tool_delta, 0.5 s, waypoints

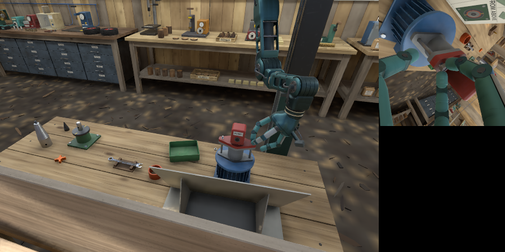R 242 485 614, -69 72 5, -72 -69 6, 33, tips 0 -46 152, 13 8 153, -12 7 151. Base. Camera 692, -1 56 83, 100 1 0

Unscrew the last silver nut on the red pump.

R494505500500550447493t500501500i494497497m503498500 B500500500
